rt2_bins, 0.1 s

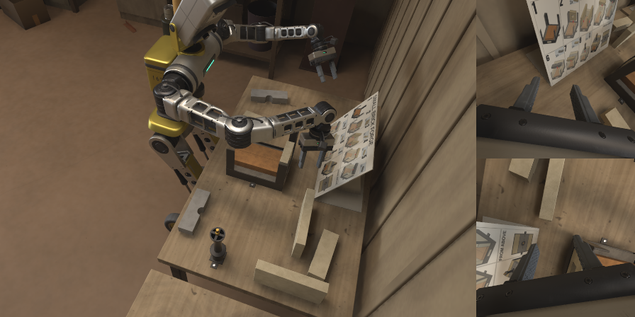R 573 -190 200, 2 -28 -96, -88 -47 12, 58. L 548 290 229, 54 -54 -65, -71 -70 0, 52. Base. Camera 560 -1025 1193, -19 60 -78, 94 33 3

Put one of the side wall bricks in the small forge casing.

0 132 117 128 119 123 120 121 128 128 128 128 128 128 135 128 128 128
